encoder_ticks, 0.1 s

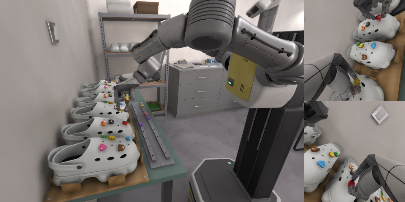R joints 105 50 -125 111 14 -54 119, 743 -122 126, 43 -7 -90, 89 18 41, 9, tips 16 33 134, 17 66 136, 7 48 68, -11 47 60. L joints 104 45 -99 92 -119 66 -125, 703 109 134, 17 40 -90, -95 31 -4, 8, tips 16 -33 134, 17 -67 136, 7 -47 70, -11 -45 61. Torso joints 613. Camera 586 732 430, -3 -92 -39, -100 3 -1
3238,2622,624,3308,2209,1437,3402,9,16,33,134,17,66,136,7,48,68,-11,47,60,3236,2556,924,3100,695,2794,627,8,16,-33,134,17,-67,136,7,-47,70,-11,-45,61,613

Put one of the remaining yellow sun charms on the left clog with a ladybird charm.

3238,2623,624,3308,2209,1437,3402,0,17,44,131,18,55,132,7,48,68,-11,47,60,3234,2564,913,3091,683,2788,609,0,17,-45,131,19,-54,132,7,-47,68,-11,-45,61,613
